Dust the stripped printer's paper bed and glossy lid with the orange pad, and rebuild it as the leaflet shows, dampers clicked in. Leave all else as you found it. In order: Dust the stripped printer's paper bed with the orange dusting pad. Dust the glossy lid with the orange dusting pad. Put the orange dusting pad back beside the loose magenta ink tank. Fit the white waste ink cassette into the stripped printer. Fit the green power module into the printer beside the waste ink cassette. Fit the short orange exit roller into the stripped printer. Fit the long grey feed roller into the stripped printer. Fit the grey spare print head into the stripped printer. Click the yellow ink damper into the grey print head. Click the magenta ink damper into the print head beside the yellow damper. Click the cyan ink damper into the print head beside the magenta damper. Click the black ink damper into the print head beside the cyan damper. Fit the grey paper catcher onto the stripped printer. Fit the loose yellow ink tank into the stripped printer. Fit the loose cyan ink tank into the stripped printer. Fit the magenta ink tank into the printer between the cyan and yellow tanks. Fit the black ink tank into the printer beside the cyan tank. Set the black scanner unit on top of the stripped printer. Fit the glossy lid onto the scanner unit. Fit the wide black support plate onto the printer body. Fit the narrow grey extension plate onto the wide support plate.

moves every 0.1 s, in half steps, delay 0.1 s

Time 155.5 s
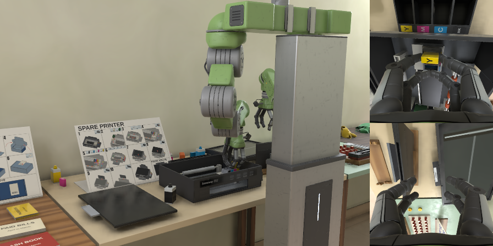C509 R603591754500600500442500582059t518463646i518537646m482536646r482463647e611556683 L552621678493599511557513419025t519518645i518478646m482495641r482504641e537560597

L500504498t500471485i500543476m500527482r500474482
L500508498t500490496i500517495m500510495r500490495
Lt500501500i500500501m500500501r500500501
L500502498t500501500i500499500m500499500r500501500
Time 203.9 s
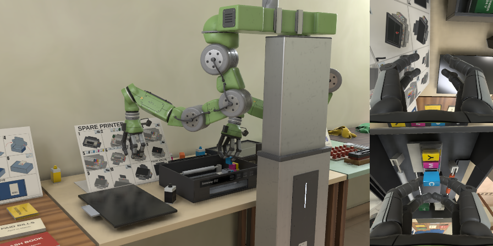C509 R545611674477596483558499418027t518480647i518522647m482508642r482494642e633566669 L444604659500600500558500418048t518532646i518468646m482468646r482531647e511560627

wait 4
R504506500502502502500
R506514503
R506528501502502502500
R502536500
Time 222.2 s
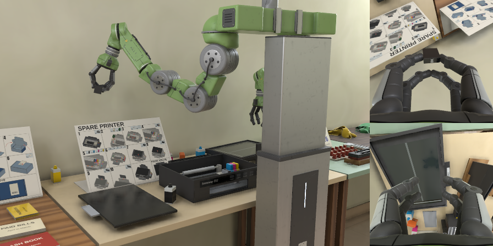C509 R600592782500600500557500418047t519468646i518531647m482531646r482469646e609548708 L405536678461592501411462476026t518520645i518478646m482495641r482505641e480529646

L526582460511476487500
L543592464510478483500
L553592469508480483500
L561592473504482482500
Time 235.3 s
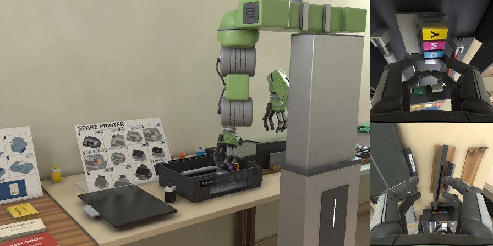C509 R611592742500600500557500418047t519468646i518531647m482531646r482469646e619549667 L541621673483594471558485420030t518525646i518479643m482492641r482508641e546551614

Lt500506500i500481503m500481504r500519504
Lt501500500i500493501r500512502
Li500502500m500494501r500506501
Lt500498500i500506500m500497501r500503501
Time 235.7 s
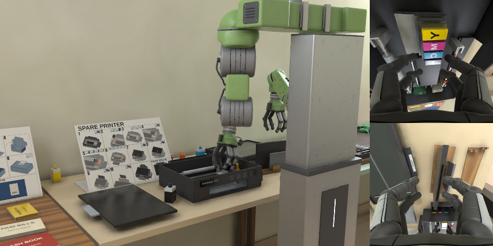C509 R611592742500600500557500418047t519468646i518531647m482531646r482469646e619549667 L541621672483594470557485420053t518533646i518463646m482472646r482529646e546551614

R498498496t500497500i500503500m500504500r500496500 L500498498m500498501r500502501
R492500495500504500500t500491500i500509500m500509500r500491500 L502488500
R481502492500510500500t500486500i500514500m500514500r500486500 L504474504m500499500
R463506491500518500500t500484500i500517500m500517500r500483500 L505460507
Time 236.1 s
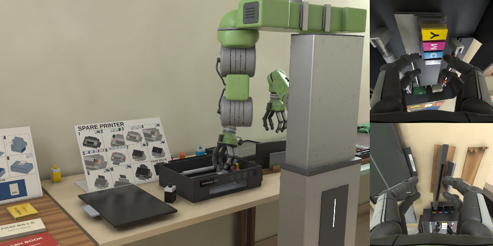C509 R610592741500600500556500417054t519465646i518534647m482535647r482465646e619549667 L542621672483594470558485420047t518531646i518468646m482469647r482531647e546551615

R447508487500526500500t500483500i500518500m500518500r500482500 L503452506
R431512484500532500500t500485500i500516500m500516500r500484500 L498460502
R421512481500536500500e486510501 L486474497e496494498
R417514480500538500500e484500499 L463482485502500498500e486506483
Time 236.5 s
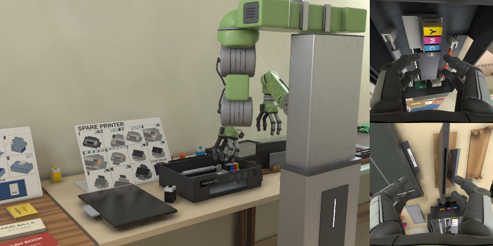C509 R598595739500600500539500408100t519442647i518557647m482557647r482443647e615552667 L542612674483594471557485419047t518531646i518469646m482468646r482531647e546546615

R417514480500538500500 L438482478506500499500
R418514478502538500500 L414484470506500497500
R418514478502540502500 L405488467506500497500
R419514481500540502500 L414492470506500497500
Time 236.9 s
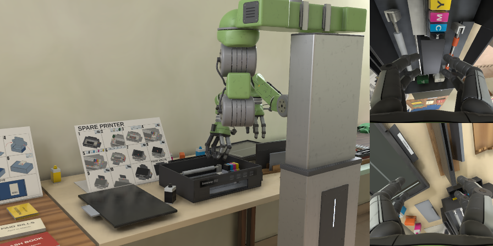C509 R581598736501600500513500401105t519440647i518560647m482560647r482440647e609554666 L528609670485595474557487419047t518531646i518469646m482468646r482531647e541548608

R421514483500540502500 L436494478506500499500
R421514483500538502500 L457496484504500498500
R419514483500538502500 L469496487
R419514483500538500500 L459496482502500498500
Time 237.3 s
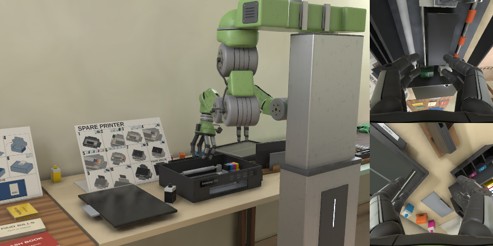C509 R567601733500600500488500401105t519440647i518560647m482560647r482440647e604557668 L517608666487597478557489419047t518531646i518469646m482468646r482531647e538549604

R419514481502540500500e475504508 L440496472504500498500e484518480
R419512481502540502500 L418496456508500497500
R419512481500538502500 L407494445509500495500
R419512481500538502500 L403492437511500495500
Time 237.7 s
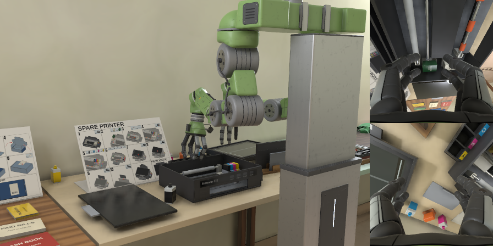C509 R548604729500600500458500409105t519439647i518560647m482560647r482440647e593557670 L503607660490598482557491418047t518531646i518469646m482468646r482531647e534553598

R421516481500538500500 L406494431509500495500
R421518483502540500500 L410494425508500497500
R421522483502540502500 L413492424508500497500
R425532481500538502500 L417492422508500497500
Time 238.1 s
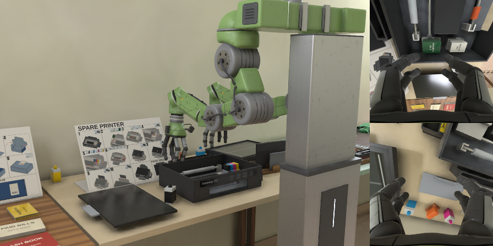C509 R534607726501600500438501422105t519439647i518560647m482560647r482440647e586557672 L486606648494599488556493418047t518531646i518469646m482468646r482531647e532554592

R431542484500534502500 L419492418508500497500
R447548487502526502500 L421492416508500497500
R467550491502518502500 L425494417508500497500
R486540497 L435494426506500497500
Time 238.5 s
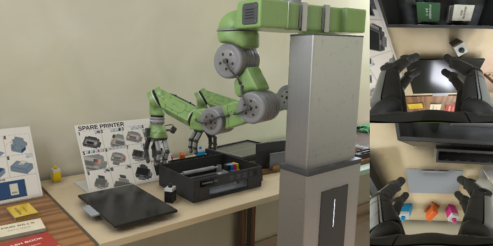C509 R519615723501600500421501438105t519439647i518560647m482560647r482440647e577556673 L468605632497600495556497417047t518531646i518469646m482468646r482531647e529555587

R498528498 L449494439506500499500
R502516498500500502500 L468494459504500498500
R504510500 L482494474
L491496487
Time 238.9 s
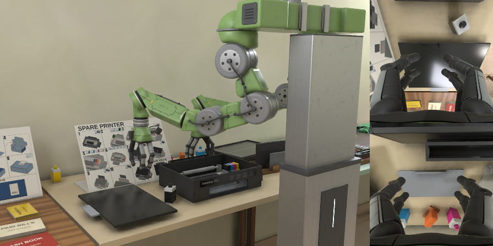C509 R517622723500600500419500442105t519439647i518560647m482560647r482440647e576557673 L457604619500600500556500417047t518531646i518469646m482468646r482531647e524555585

L497500494
hold
L500498498
hold
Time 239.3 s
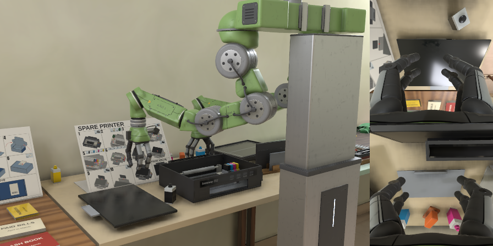C509 R517623723500600500419500442105t519439647i518560647m482560647r482440647e576558673 L455604618500600500556500417047t518531646i518469646m482468646r482531647e524555585

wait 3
L504498500
R506498501 L506498501
hold
hold
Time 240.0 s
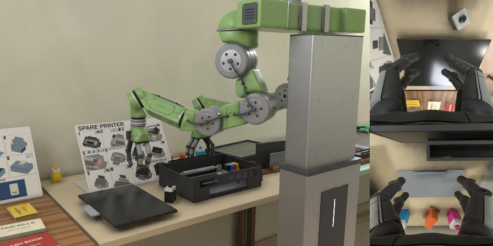C509 R518623723500600500419500442105t519439647i518560647m482560647r482440647e576558673 L456604618500600499556500417047t518531646i518469646m482468646r482531647e524555585

hold
R504512498
R504528498
R504546498
R504554500
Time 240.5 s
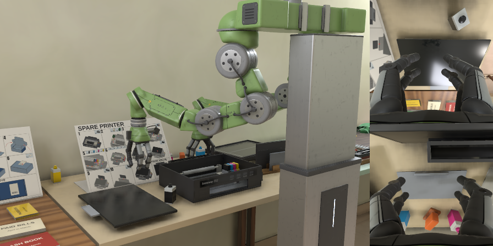C509 R518626723500600500419500442105t519439647i518560647m482560647r482440647e576559673 L456604618500600499556500417047t518531646i518469646m482468646r482531647e524555585

R504548498
R502532498
R502516498
R504508498
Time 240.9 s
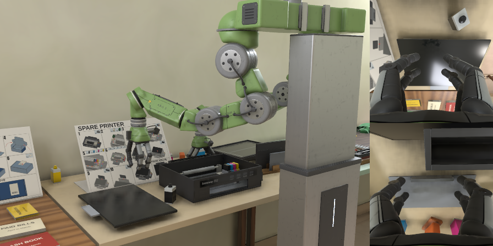C509 R518635723500600500419500442105t519439647i518560647m482560647r482440647e576559674 L456604618500600499556500417047t518531646i518469646m482468646r482531647e524555585

R502502500502500502500
hold
hold
hold
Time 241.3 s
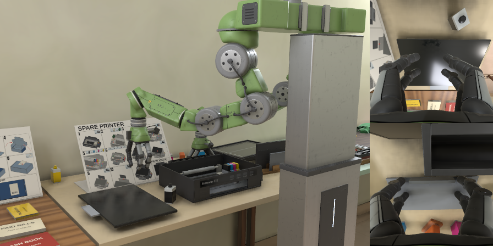C509 R518636723500600500419500442105t519439647i518560647m482560647r482440647e576560673 L456604618500600499556500417047t518531646i518469646m482468646r482531647e524555585

Rt500504500i500498500m500498500r500503500
Rt500510500i500493500m500492500r500509500
Rt500507500i500498500m500498500r500501500
Rt500504501i500493501m500493501r500507501
Rt500509501i500483501m500484501r500516501
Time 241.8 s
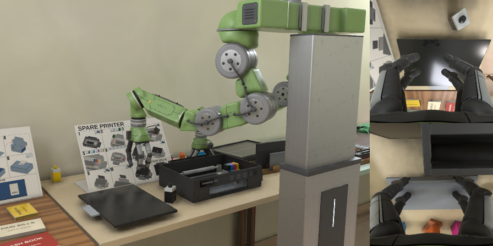C509 R518636723500600500419500442093t519447647i518557647m482556647r482444647e576560673 L456604618500600499556500417047t518531646i518469646m482468646r482531647e524555585

Rt500516500i500473500m500473500r500527500
Rt500517499i500474498m500476498r500524498
Rt500523497i500469496m500483497r500516497
R506500501t500519498i500475497r500508498
